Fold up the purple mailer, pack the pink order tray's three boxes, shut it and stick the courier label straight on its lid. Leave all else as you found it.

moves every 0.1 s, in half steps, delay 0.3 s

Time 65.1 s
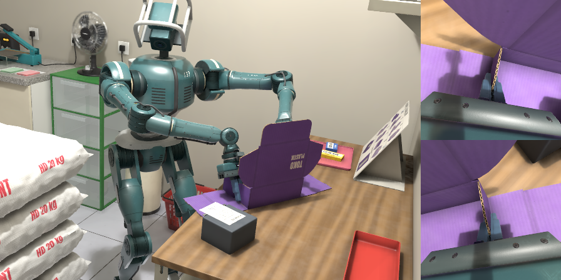C519 R543673596526587458414500448003e454615618 L592670624521592466414501448002e586596714

hold
hold
hold
L501498502
L493474510499502503500
L486444522
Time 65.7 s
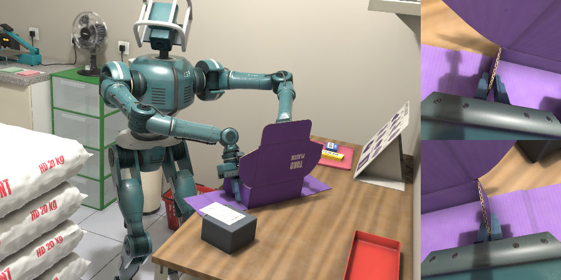C519 R543673596526587458414500448003e454615618 L592670624521591466414501449013e586596713

L482428528
L486428526
L520460515495494509500
L560504501490488520500
L559540494490488520500
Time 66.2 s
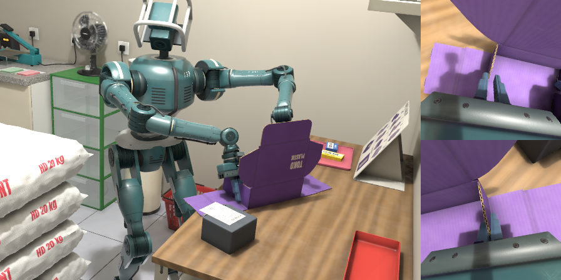C519 R543673596526587458414500448003e454615618 L589657629520591465414499449013e587591720

L534558493492490515500
L502556490495494509500
L481570491502498504500e497518479
L463558477e492508464
L453528475
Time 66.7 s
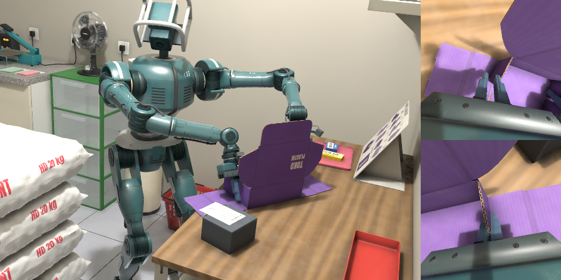C519 R543673596525587458414500449003e455615618 L598659629510590457420482443014e589595726

L458514467
L467508458
L478504453
L488502455
L493500470
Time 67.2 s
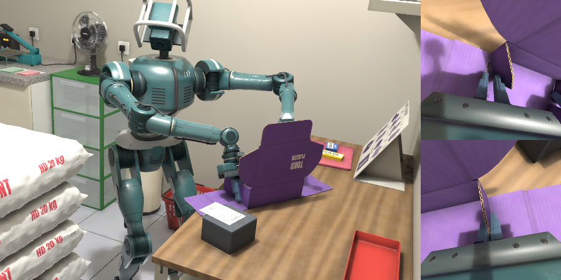C519 R543673596526587458414500448003e455615618 L589671622510590459420482443013e587598718

hold
hold
hold
hold
hold
hold
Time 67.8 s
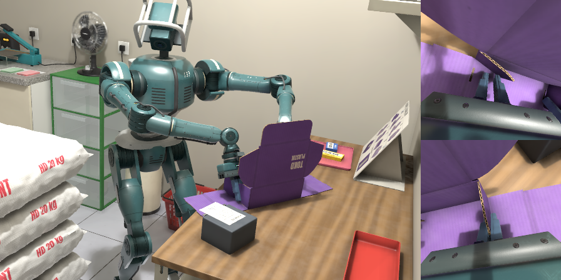C519 R543673596526587458414500448003e455615618 L586671615510591459420482443013e584599709

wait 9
L507498519
L516494543
L527486549
L533478542
L539472532
L547468529
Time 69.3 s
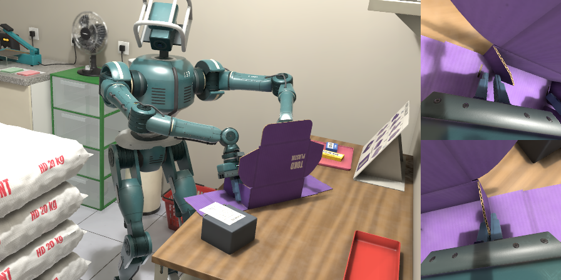C519 R543673596526587458414500448003e455615618 L588670621510590458420482443013e586598714

L547476544498486505500
L539492566494470511500
L524500551495474509500e507494554
L507502519
L500502500
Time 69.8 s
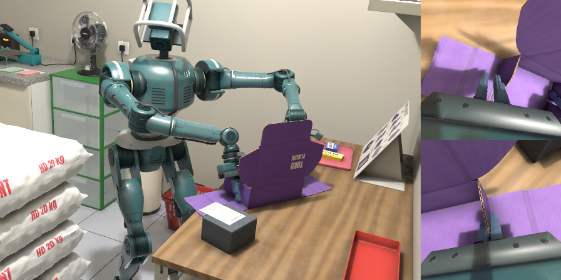C519 R543673596526587458414500448003e455615618 L600663633510590458425479437013e590596727

hold
L501502502501498502500
L511502528498486505500
L525502563494470511500
L521506583496468515500
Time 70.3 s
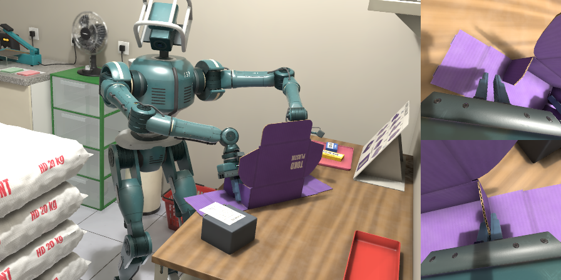C519 R543673596526587458414500448003e454615618 L602663638511590457431476432013e591596734

L505510586500476515500
L486514584507488515500
L468520579512500516500
L442524547518508520500
L422524508521514526500
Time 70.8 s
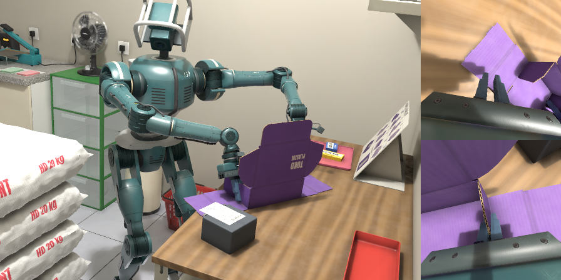C519 R543673596526587458414500448003e454615618 L605664655512590457450468419013e591599751

L425514477514512520500e508488450
L444502464503502512500e505484454
L483498459496492506500
L525500455494484501500
L535504448493486499500
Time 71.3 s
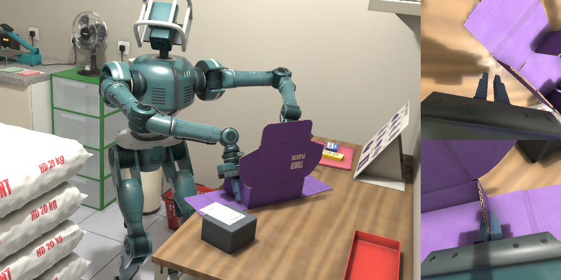C519 R543673596526587458414500448003e455615618 L587669662492595470451470418013e591599753

L523506441495494498500
L506508438500500500500
L492508440509502505500
L476506447514504507500
L463506453515506508500
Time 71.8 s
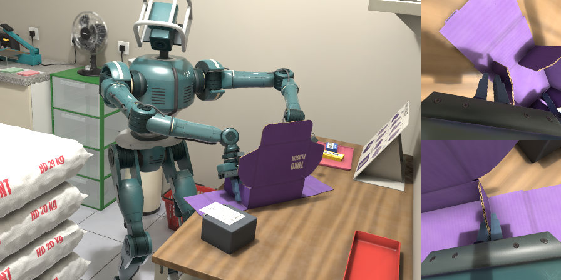C519 R543673596525587458414500449003e455615618 L591669649494593465459466416013e591598742

L451508466518506511500
L444506480522508514500
L444504493523510516500
L447502505521512517500e485500458
L466502507514510511500
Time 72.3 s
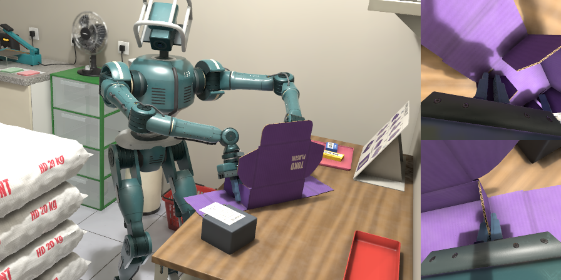C519 R543673596525587458414500449003e455615618 L582671636484597480457475413013e589599721

L486500504
hold
hold
hold
hold
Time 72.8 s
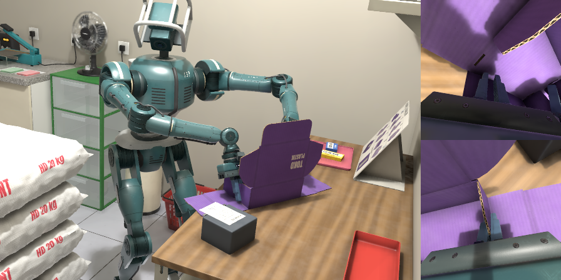C519 R543673596526587458415501448003e454615617 L572671637473596494453482414013e586599712

hold
hold
hold
hold
R498506496
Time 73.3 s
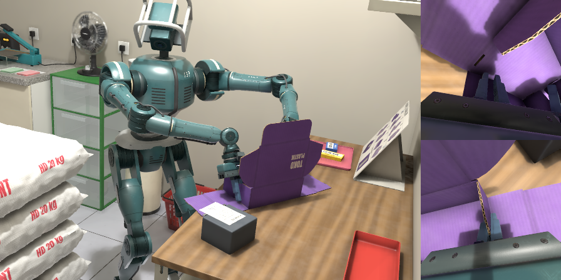C519 R543673597526587459415501448003e454615617 L572671637473596494453482414013e586599713

L502502499
L519496498493500494500
L540488495484500485500
L552482498478502481500
L552478502478504481500
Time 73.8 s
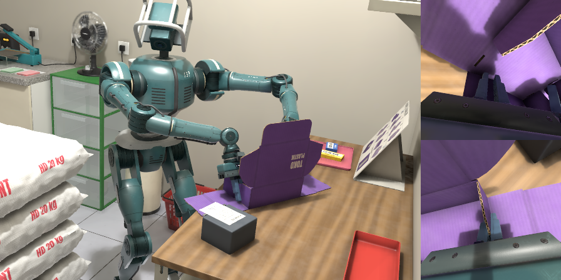C519 R543673597526587459415501448003e454615618 L573671637473596494453482414013e586599713

L551478516478508481500
L549476526480510481500
L532484521488506488500
L512494508496502495500
hold
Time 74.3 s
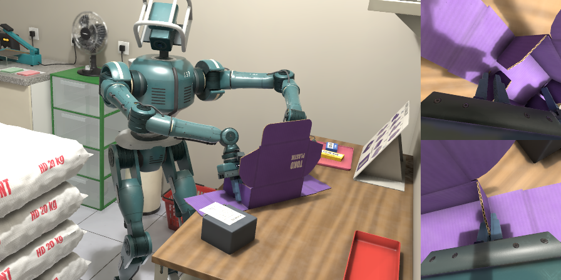C519 R543673596526587459415501448003e454615618 L586666638489597476446474420013e589596724

hold
L511478537495506480540
R499506498497502499500 L522454576490512460540
R497506499500502496500 L527450591490512454540
R499506498504500489500 L527464591490510456540
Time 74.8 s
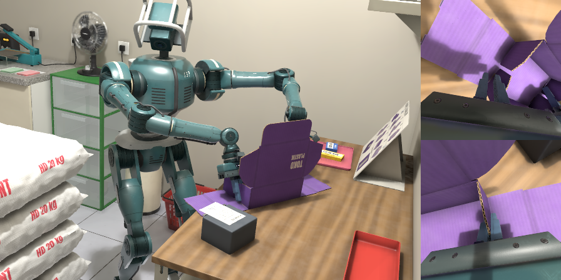C519 R543673596526587459415501448003e454615618 L590663642496596471441474423013e590596730

R499506498505500487500 L527494591490504460536
R499506498507500486500 L528526588490498465500
R499508498507500486500 L531552576488494470500
R499508498505500487500 L534566555486494475500
R500508500502500490500 L544568510489496481500
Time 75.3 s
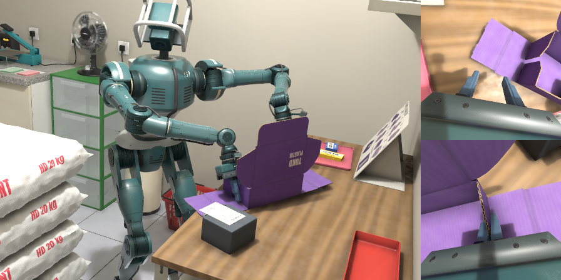C519 R543673596530587461415507448003e452616616 L597655665528588462429492430052e589598760

L553560467492498488500
R500508500 L547536445496500495500
R500508500497500499500 L535510442
R500508500495500503500 L519486460
R500508500493500508500 L505468482
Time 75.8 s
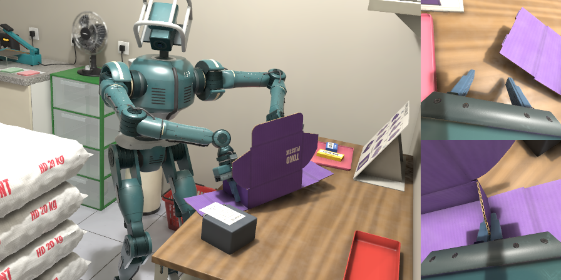C519 R543673596537586465416516449003e448617614 L609672672548575454431500427070e587605769

R500508500492500511500 L495452489499500498500
R500508500490500511500 L486442484
R500508500489500514500 L476438478501502502500
R501506502489498514500 L469440472504506503500
R500506500 L464444466507510506500
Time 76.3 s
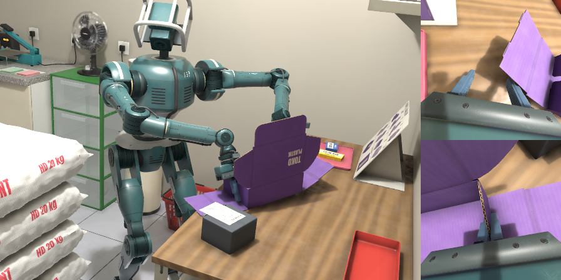C519 R543673596532587462414509449003e450616615 L611664664549574454431500428070e589602761

L458450458508514507500
L455460450509516509500
L452470449511518510500
L453478451511516510500
L457486454511514510500
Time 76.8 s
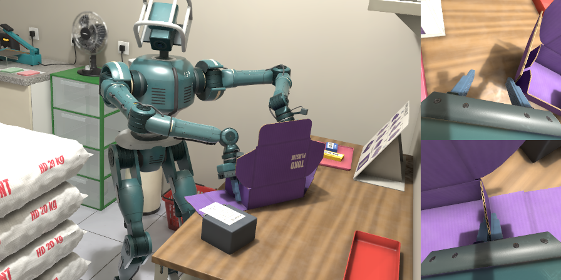C519 R543673596526587458414502449003e454615617 L601649655541579454425501434069e590597755

L461498454511514510500
L458514453511514510500
L456532457510508511500
L456548459507502510500
L475552465503500507500
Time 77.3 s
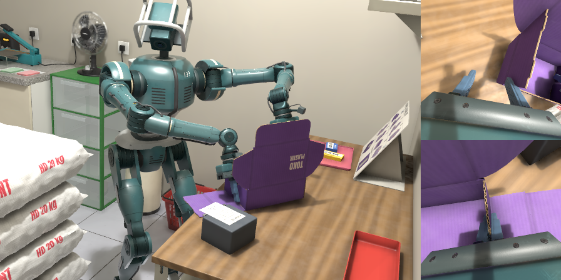C519 R542673594526587458413501450004e453615617 L592645645529586459417502444065e590591740

L491552476
L496546473
L501548469
L512542470499498498500
L527534477496498497500
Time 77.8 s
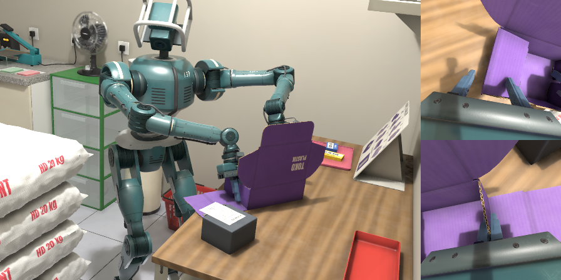C519 R543673595525587457414500450003e455615618 L584656635522590463415500448069e589593727

L538528482495500498500e498506492
R503508505 L541522488496500497500e500508496
L528512494e501506502
hold
L502502499499500498500
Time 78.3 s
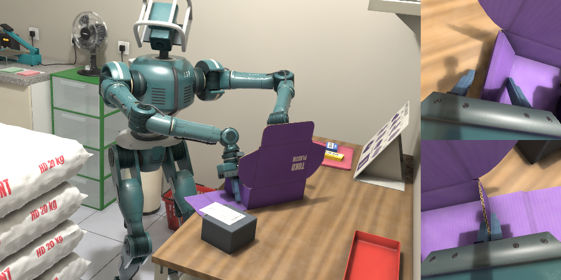C519 R543673596525587457414500449003e455615618 L588665628523589461415499448070e588596721

L502500499
R500500500500500500500
hold
hold
hold
R500500500500500500537 L500502500500498500460
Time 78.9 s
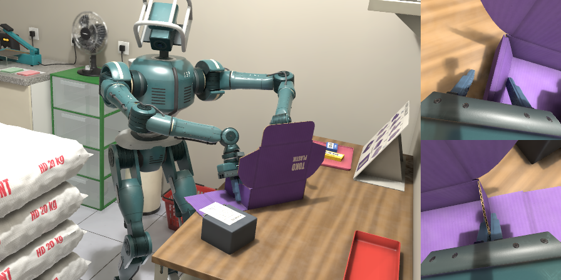C519 R543673596525587457414500449003e455615618 L592666628524588460415500448070e588597721

L500502500500498500460
R500502500 L500502500500500500460
L500502500500500500460
L500502500500500500460
L502500499502500499460
L500500500500500500490
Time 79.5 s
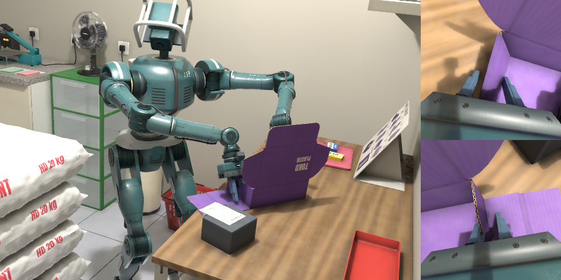C519 R543673596525587457414500449028e455615618 L592666627524588460415499448047e588597721

L499500498499500498490
L499500498499500498491
L499500498500500500490
L500500500500500500493
L500502500502500499494
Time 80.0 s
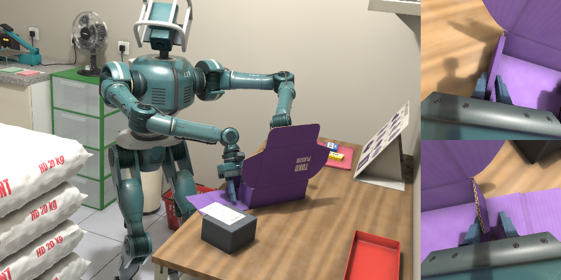C519 R543673596525587458414500449040e455615618 L592666628524588460415500448016e589597721

L500502500502498499495
L502502499502496499495
L502502499502496499495
hold
hold
hold
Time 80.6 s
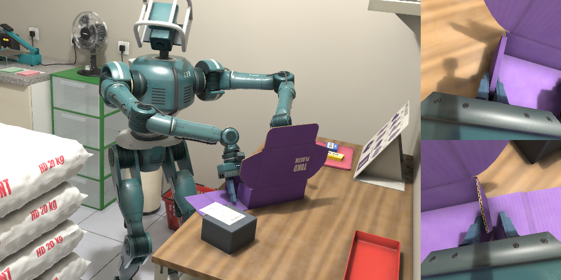C519 R543673596525587458414500449040e455615618 L592666628524588459414499449010e589597721

hold
R491470519497498499500 L502514499502496499506
R480438538 L502526499
R477422540 L501538502502498499500
R476422538503500501500 L501546502
R462426531506506499500 L501550502
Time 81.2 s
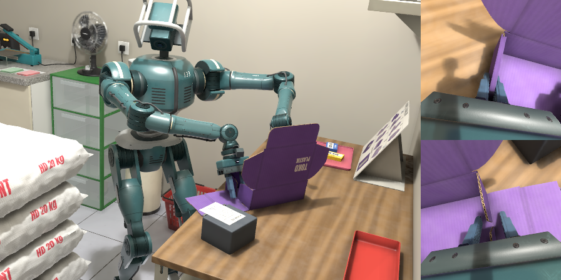C519 R542671598526587458414500449040e454613617 L592666627524588459414499449010e589597721

R446434525512510497500 L499550503
R432450514520516495500 L499554503
R427466505522518494500 L499562503
R455484499514512498500 L499562503
R489498494
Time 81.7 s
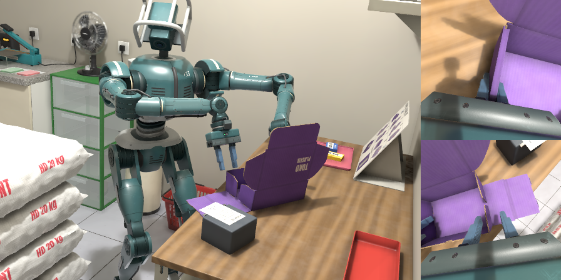C519 R529649609526588461412505453040e444603612 L592671627525588460415500448010e588600720

L501558502
hold
R505502496
hold
hold
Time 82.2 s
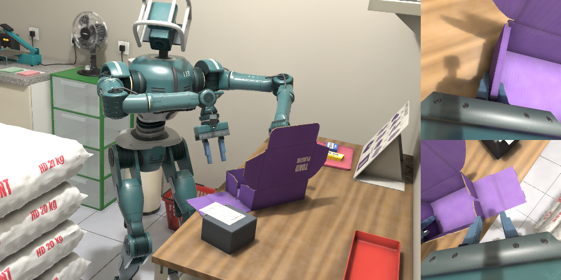C519 R521645609525591467409511460040e435602609 L592672627524589461415500448010e588600719

hold
hold
hold
R506506493
R507506492
hold
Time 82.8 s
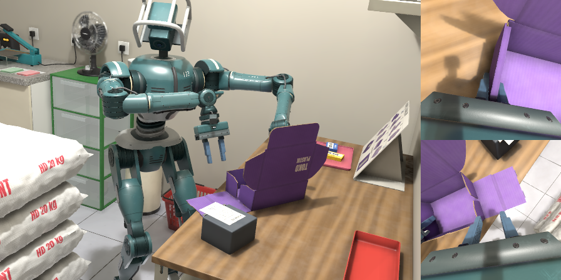C519 R521645609525591467409510460040e435602609 L592672627524589462415500448010e588600719

hold
hold
hold
R469528490491482500530 L503536501496500500490
R433552485482464500500 L502520499
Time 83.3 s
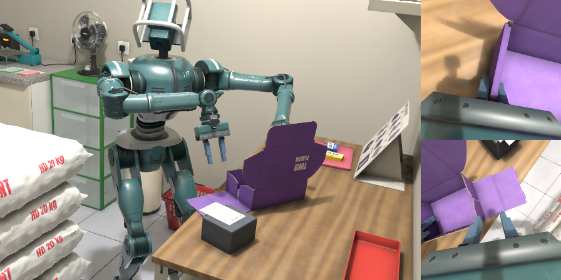C519 R521645609525591467409510460040e435602609 L591672627524589462415500448010e588600719

R421560486479460497500 L502516499492500502500
R426560493475466494500 L502516499488500508500
R435566488474474492500 L502516499487498510500
R449572475478480490500 L504516498489498510500
R478568453482488491500 L502516499490498511500
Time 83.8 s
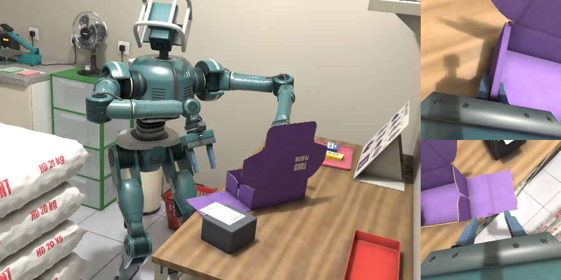C519 R509654606534586463420506441062e418606606 L591672628522589461414499448009e588600720

R509558434489496492500 L502516499487498510500
R528534432496500495500 L501516497490498507500
R533508443 L501516497496498500500
R524484467500500500500 L501516497499498494500
R513468490 L501516497501498488500
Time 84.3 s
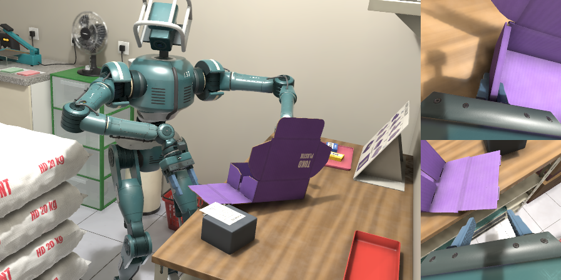C519 R500671597548575454430500428070e401616608 L592672628512588455415485449009e590602724

R516452501 L499516498502500486500
R523442507 L499516498501502484500
R532438512503504501500 L498518496503502483500
R538440515504508503500 L498518496503502483500
R547446520507512506500 L499518498501502488500
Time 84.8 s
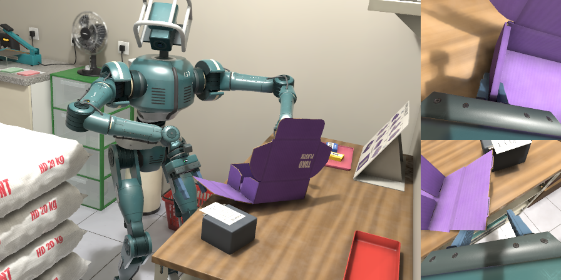C519 R506666589548574454431500428070e406613607 L592672628516589458416490447009e589602723

R554454526511514508500
R557464528511516508500
R560472529511518508500
R559480528511516510500
R556488525513514509500
